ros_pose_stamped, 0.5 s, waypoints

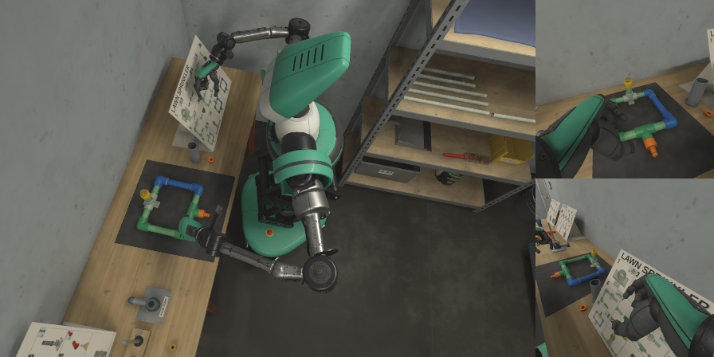R 352 -249 225, -6 50 -86, 96 26 8, 29, tips 15 16 124, 15 77 126, 7 44 74, -10 40 66, -21 39 60. L 414 250 149, -5 -51 -86, -96 25 -9, 23, tips 15 -20 125, 15 -73 126, 6 -43 74, -10 -40 66, -21 -39 59. Base. Camera 254 639 1305, -10 -42 -90, -99 9 7
right_pose: {position: {x: 0.3517, y: -0.2487, z: 0.2251}, orientation: {x: -0.578, y: -0.773, z: -0.189, w: 0.180}}
right_gripper: {position: 0.0292}
right_thumb: {thumb_x: 0.0149, thumb_y: 0.0163, thumb_z: 0.1242}
right_index: {index_x: 0.0150, index_y: 0.0772, index_z: 0.1257}
right_middle: {middle_x: 0.0067, middle_y: 0.0438, middle_z: 0.0740}
right_ring: {ring_x: -0.0101, ring_y: 0.0403, ring_z: 0.0659}
right_little: {little_x: -0.0212, little_y: 0.0393, little_z: 0.0595}
left_pose: {position: {x: 0.4142, y: 0.2504, z: 0.1494}, orientation: {x: 0.582, y: -0.769, z: 0.194, w: 0.180}}
left_gripper: {position: 0.0229}
left_thumb: {thumb_x: 0.0153, thumb_y: -0.0204, thumb_z: 0.1245}
left_index: {index_x: 0.0154, index_y: -0.0735, index_z: 0.1256}
left_middle: {middle_x: 0.0061, middle_y: -0.0430, middle_z: 0.0740}
left_ring: {ring_x: -0.0096, ring_y: -0.0400, ring_z: 0.0662}
left_little: {little_x: -0.0210, little_y: -0.0393, little_z: 0.0593}
base: {forward: 0.0000, left: 0.0000, turn_left: 0.000}

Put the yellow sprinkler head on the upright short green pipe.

right_pose: {position: {x: 0.3511, y: -0.2487, z: 0.2198}, orientation: {x: -0.579, y: -0.773, z: -0.188, w: 0.179}}
right_gripper: {position: 0.0288}
right_thumb: {thumb_x: 0.0151, thumb_y: 0.0168, thumb_z: 0.1243}
right_index: {index_x: 0.0151, index_y: 0.0773, index_z: 0.1257}
right_middle: {middle_x: 0.0067, middle_y: 0.0438, middle_z: 0.0741}
right_ring: {ring_x: -0.0102, ring_y: 0.0398, ring_z: 0.0657}
right_little: {little_x: -0.0215, little_y: 0.0393, little_z: 0.0588}
left_pose: {position: {x: 0.4147, y: 0.2513, z: 0.1496}, orientation: {x: 0.582, y: -0.769, z: 0.194, w: 0.180}}
left_thumb: {thumb_x: 0.0154, thumb_y: -0.0202, thumb_z: 0.1246}
left_index: {index_x: 0.0153, index_y: -0.0733, index_z: 0.1255}
left_middle: {middle_x: 0.0060, middle_y: -0.0432, middle_z: 0.0743}
left_ring: {ring_x: -0.0097, ring_y: -0.0408, ring_z: 0.0646}
left_little: {little_x: -0.0215, little_y: -0.0393, little_z: 0.0586}
base: {forward: 0.0002, left: 0.0004, turn_left: 0.000}
